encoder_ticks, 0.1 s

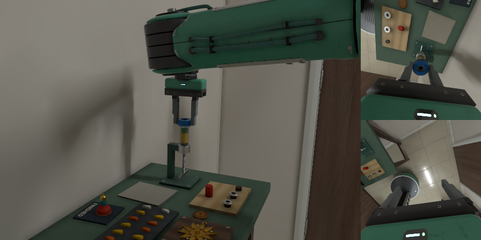R joints -23 122 22 111 116 -77 30, 500 -423 363, 0 0 -100, 0 -100 0, 110. L joints 83 5 -87 65 -98 89 167, 677 -44 193, 0 1 -100, 95 30 0, 41. Torso joints 699. Base. Camera 85 755 413, 59 -78 -22, -79 -61 2
1786,3432,2303,3306,3370,1176,2389,110,2994,2107,1058,2787,938,3064,3951,41,699,0,0,2048

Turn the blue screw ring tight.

1785,3432,2303,3305,3370,1176,2388,110,2996,2105,1054,2783,944,3061,3790,36,699,0,0,2048
